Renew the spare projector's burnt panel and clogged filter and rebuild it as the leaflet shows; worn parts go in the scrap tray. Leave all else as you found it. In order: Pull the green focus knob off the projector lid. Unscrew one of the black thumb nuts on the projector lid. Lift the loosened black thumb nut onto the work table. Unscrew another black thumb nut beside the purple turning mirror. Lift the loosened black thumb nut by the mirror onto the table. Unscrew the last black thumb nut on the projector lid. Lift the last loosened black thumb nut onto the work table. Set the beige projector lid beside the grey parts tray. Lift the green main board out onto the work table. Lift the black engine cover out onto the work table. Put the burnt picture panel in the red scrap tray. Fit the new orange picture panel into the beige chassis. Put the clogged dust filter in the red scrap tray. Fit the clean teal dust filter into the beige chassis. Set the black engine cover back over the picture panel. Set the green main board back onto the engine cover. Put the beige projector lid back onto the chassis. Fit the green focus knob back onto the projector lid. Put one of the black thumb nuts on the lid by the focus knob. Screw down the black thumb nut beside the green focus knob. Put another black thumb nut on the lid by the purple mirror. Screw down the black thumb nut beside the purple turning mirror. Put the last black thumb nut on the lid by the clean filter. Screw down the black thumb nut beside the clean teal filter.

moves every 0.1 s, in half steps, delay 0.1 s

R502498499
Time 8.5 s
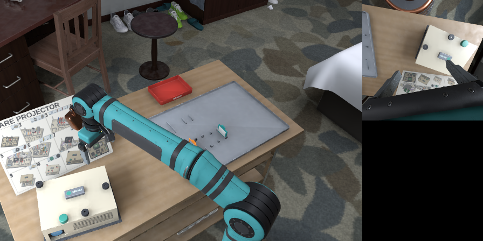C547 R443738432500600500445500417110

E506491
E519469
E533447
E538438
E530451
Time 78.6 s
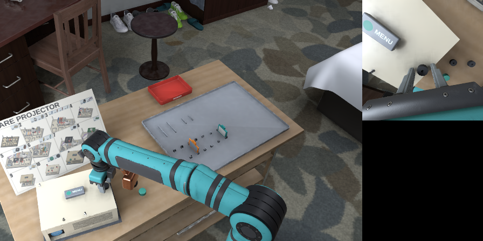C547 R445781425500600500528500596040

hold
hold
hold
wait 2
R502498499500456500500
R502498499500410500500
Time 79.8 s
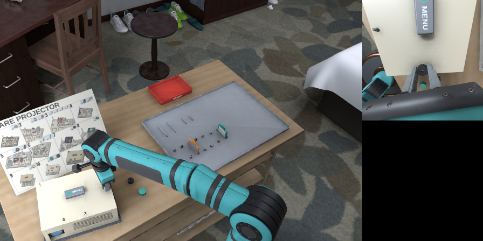C547 R445781425500600500440500580025

R501496501500360500500
R501496502500360500500
R501496502500360500500
R500496502500362500500
R500496502500362500500
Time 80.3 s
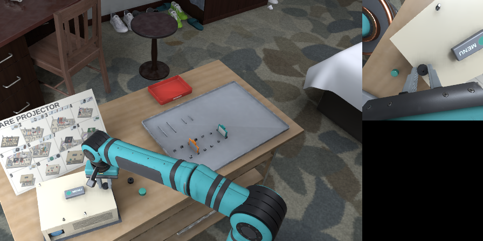C547 R445781425500600500401500490025

R500496502500362502500
R499496502499362502500
R499496502499362502500
R500496500499360501500
R500496500499360503500
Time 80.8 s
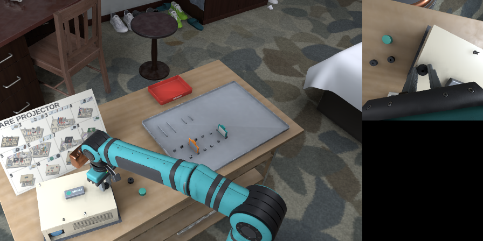C547 R445781425501600500457500410025

R500496500499360503500
R500496500500362502500
R500496500500362502500
R500496500499362502500
R500496500499362502500
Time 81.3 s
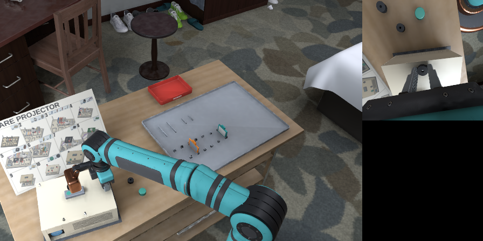C547 R445781425500600500555500417025

R500496500500362500500
R502496499500360500500
R502496499500360500500
R502496499500360500500
R502496500500362500500
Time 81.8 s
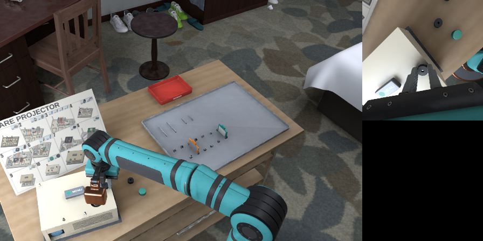C547 R445781425500600500600500504025

R502496500500370500500
R503496499500408500500
R503496499500458500515
R501496498500530500500
R501498499500588500500
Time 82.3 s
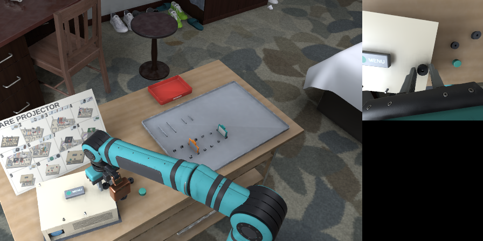C547 R445781425500600500574500567039

R501498498500624500500
R502500501500638500500
R502498501500640500500
R502498500500642500500
R502498498500642500500
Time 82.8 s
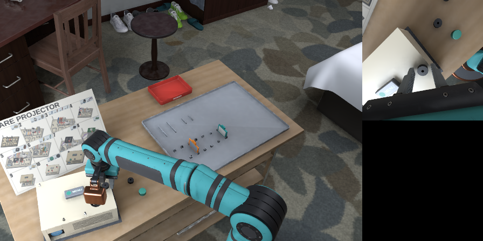C547 R445781425500600500599500483040

R501498498500642500500
R502498499501640502500
R502498499501640502500
R503498500502640501500
R503498499500640500500
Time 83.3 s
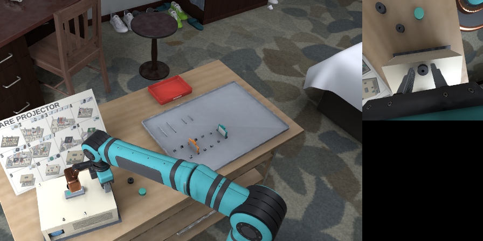C547 R445781425500600500535500406040

R502498500500640500500
R500498498500640500500
R500496498500642500500
R501496497502642499500
R502498499503642501500
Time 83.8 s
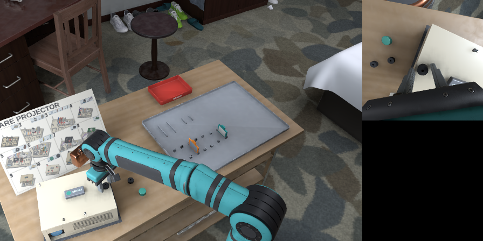C547 R445781425500600499436500423040

R501498499503640500500
R501498498500640500500
R502498501500640500500
R502498500500640500500
R502498500500632500500
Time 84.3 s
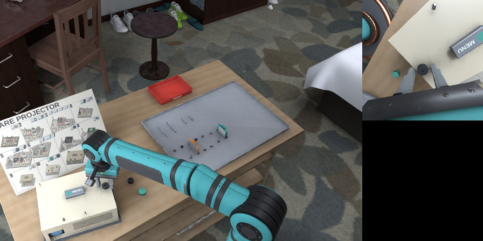C547 R445781425500600500401500516040

R501498498500594500500
R502498499500550500500
hold
hold
hold
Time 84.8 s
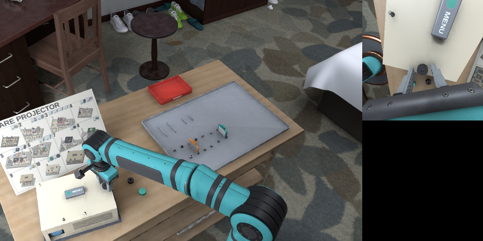C547 R445781425500600500423500563040

hold
hold
R500498497
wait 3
R502498499500454500472
R502498499500408500500
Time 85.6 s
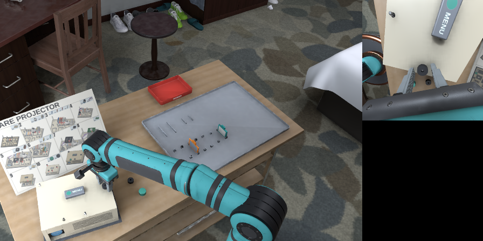C547 R445781425500600500422500562040

R502498499500372500500
R502498499500362500500
R502498499500360500500
R502498500500358502500
R500498500500358502500
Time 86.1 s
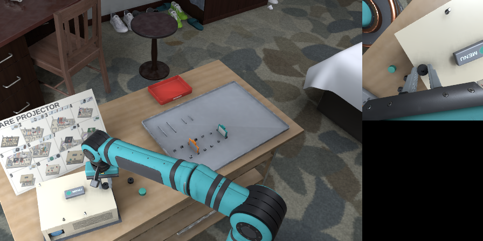C547 R445781425501600500403501475025

R500498500499360502500
R500498500499360502500
R500498500499360501500
R500498500498358501500
R500498500498360501500
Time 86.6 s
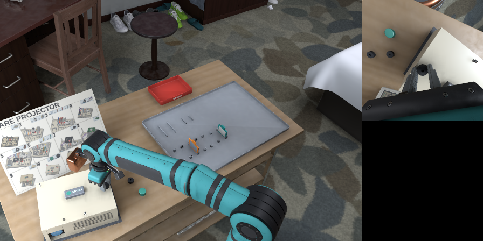C547 R445781425501600500473500404025

R500498498498360500500
R500498498500360502500
R500498498500358502500
R501498498499358502500
R500498500500360500500
